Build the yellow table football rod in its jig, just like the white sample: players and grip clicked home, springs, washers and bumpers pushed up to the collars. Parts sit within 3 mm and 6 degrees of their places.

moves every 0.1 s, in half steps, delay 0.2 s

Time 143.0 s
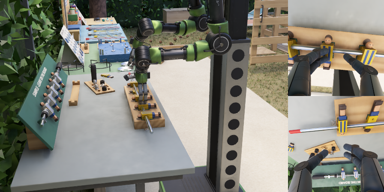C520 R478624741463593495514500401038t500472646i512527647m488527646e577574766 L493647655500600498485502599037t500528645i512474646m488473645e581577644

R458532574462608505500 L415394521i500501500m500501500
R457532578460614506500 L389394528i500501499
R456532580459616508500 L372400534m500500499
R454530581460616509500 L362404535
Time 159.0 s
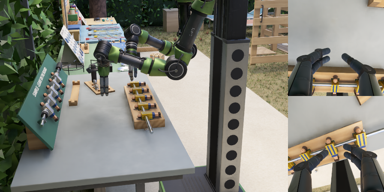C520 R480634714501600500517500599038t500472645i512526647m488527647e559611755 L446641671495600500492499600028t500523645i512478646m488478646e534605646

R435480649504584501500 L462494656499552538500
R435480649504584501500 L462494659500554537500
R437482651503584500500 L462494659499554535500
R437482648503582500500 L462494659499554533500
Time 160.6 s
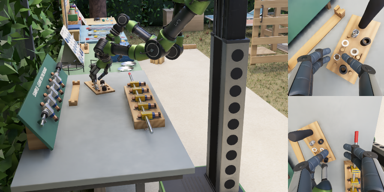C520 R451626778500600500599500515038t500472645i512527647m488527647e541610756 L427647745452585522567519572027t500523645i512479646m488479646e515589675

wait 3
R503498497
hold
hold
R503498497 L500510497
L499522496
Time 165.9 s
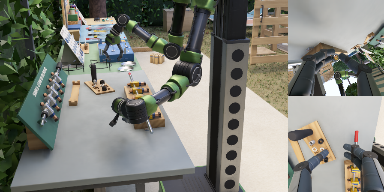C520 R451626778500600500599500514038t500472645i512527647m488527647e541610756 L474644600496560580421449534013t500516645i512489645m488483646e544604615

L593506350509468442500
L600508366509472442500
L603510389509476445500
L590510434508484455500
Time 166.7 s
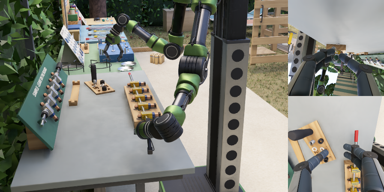C520 R451626777500600500599500514038t500472645i512527647m488527647e541610756 L502647562504550586400501504013t500516645i512489645m488483646e546592590

hold
hold
hold
hold
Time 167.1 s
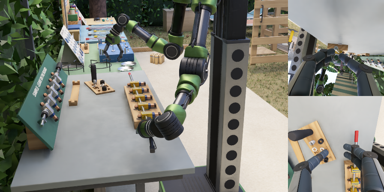C520 R451626778500600500599500514038t500472645i512527647m488527647e541610756 L503647564505550586400504504013t500516645i512489645m488483646e547594593

hold
hold
L500498506
hold
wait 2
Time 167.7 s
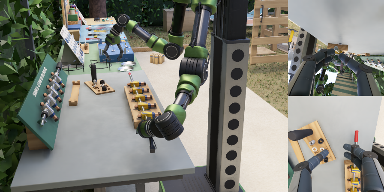C520 R451626778500600500599500514038t500472645i512527647m488527647e541610756 L503647565505550587400504504013t500516645i512489645m488483646e547594593

hold
L506514503500502500500
L510530504
L513540504501504501500
L513542504
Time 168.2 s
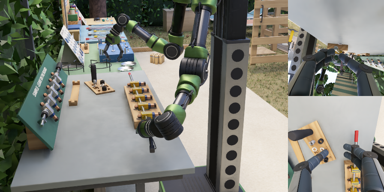C520 R451626778500600500599500514038t500472645i512527647m488527647e541610756 L503647565506550586400504504013t500516645i512489645m488483646e547595593

L511530506
L506516508
L503506511
L500500514
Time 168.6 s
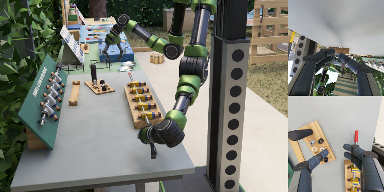C520 R451626777500600500599500514038t500472645i512527647m488527647e541610756 L504654565507549587400504506013t500516645i512489645m488483646e547593591

L500498517
L499498518
L499498521
L499498521
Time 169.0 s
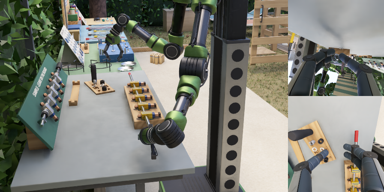C520 R451626778500600500599500514038t500472645i512527647m488527647e541610756 L505654567507549587400504506013t500516645i512489645m488483646e547594592

hold
hold
hold
hold
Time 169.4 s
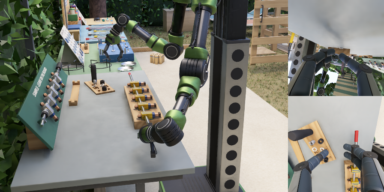C520 R451626778500600500599500514038t500472645i512527647m488527647e541610756 L504654570507549587400504506013t500516645i512489645m488483646e548596596

hold
L501498507
L500498514
L499498524
L496498533
L496498544
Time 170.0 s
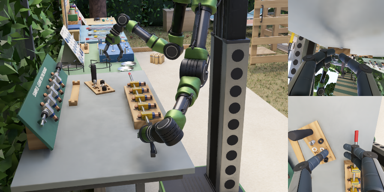C520 R451626777500600500599500514038t500472645i512527647m488527647e541610756 L504654571507549587400504506013t500516645i512489645m488483646e548597597

L494498552
L494498558
L494498555
L496498547
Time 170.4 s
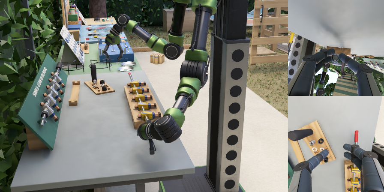C520 R451626778500600500599500514038t500472645i512527647m488527647e541610756 L503654577507549587400504506013t500516645i512489645m488483646e549600603

L498498534
L499498521
L500498511
hold
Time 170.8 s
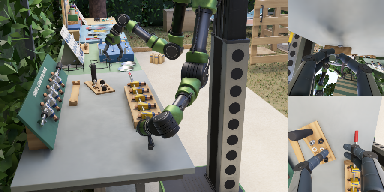C520 R451626778500600500599500514038t500472645i512527647m488527647e541610756 L502654584507550587400504506013t500516645i512489645m488483646e551604610

hold
hold
Lt500497499m500506498
Lt500499500m500502500
Lt500501500i500499500m500499500
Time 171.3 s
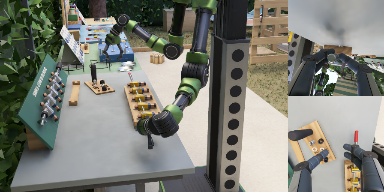C520 R451626778500600500599500514038t500472645i512527647m488527647e541610756 L502654585507549587400504506013t500516645i512489645m488483646e552604612

Lt500502500i500497500m500498500
Lt500503500i500496500m500497500
Lt500504500i500495500m500496500
Lt500506500i500491501m500495500
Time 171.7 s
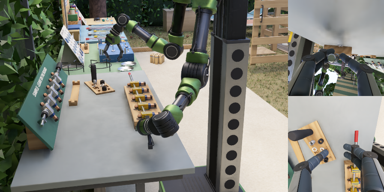C520 R451626778500600500599500514038t500472645i512527647m488527647e541610756 L502654585507549587400504506016t500518645i512488645m488482647e552604612

Li500492501m500497500
Li500494501m500498500
hold
L501496499t500501500i500498500
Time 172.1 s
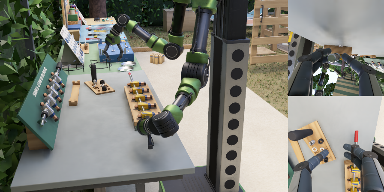C520 R451626778500600500599500514038t500472645i512527647m488527647e541610756 L502654585507549587400504506028t500524645i512479646m488477647e552604612

L498486487
L491468477497500500500i500499500
L469440472492500503500
L442418479483502509500
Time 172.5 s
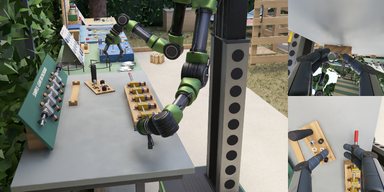C520 R451626778500600500599500514038t500472645i512527647m488527647e541610756 L502653584507549587400504506031t500525645i512477646m488477647e551604611

L407422510469518520500
L379442547455540532500
L364466582441560540500
L358482599433574546500
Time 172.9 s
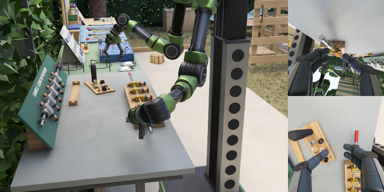C520 R451626777500600500599500514038t500472645i512527647m488527647e541610756 L492643582507559580401499510031t500525645i512476647m488477647e549603610

L368492603423578548500
L379496597417574548500
L401496585420564545500
L420496570427554540500
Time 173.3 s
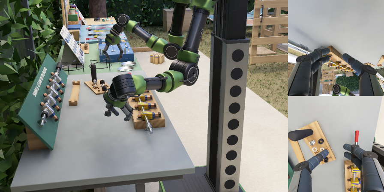C520 R451626778500600500599500514038t500472645i512527647m488527647e541610756 L470641596516587547414488550031t500525645i512476647m488477647e540603617

L443496550444540532500
L461498534459528524500
L479498519475516514500
hold
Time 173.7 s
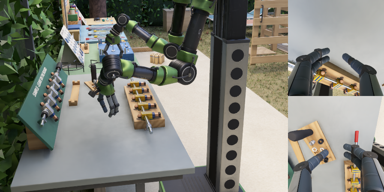C520 R451626778500600500599500514038t500472645i512527647m488527647e541610756 L457641605505600508435497576031t500525645i512476647m488477647e540606628

hold
hold
hold
hold
